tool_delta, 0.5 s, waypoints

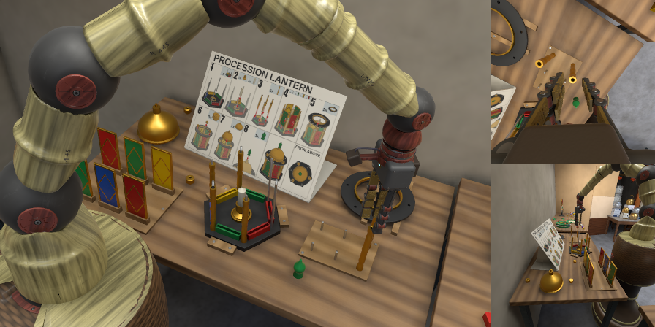R 308 745 714, -1 100 0, 7 0 -100, 35. Base. Camera 929, 3 65 76, 100 -4 0

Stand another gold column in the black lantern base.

R500499560500501500500 B500500500
